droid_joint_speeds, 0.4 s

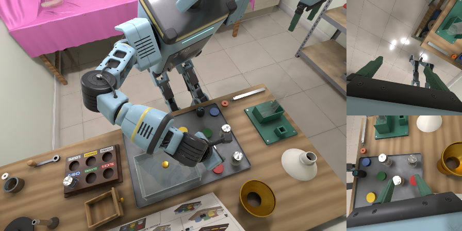R joints -36 135 58 81 140 -63 113, 594 -238 136, 3 54 -84, 100 -8 -2, 56. L joints 19 122 32 113 126 -93 36, 395 366 281, 0 0 -100, 0 -100 0, 110. Torso joints 366. Base. Camera 733 -456 769, -47 24 -85, 55 83 -8

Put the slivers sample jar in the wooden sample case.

[0.09, 0.24, -0.23, 0.26, -0.23, 0.83, 1.15, 0.49, -0.01, 0.00, 0.00, 0.00, 0.00, 0.01, 0.00, 0.00, 0.002, 0.000, 0.000, 0.000]
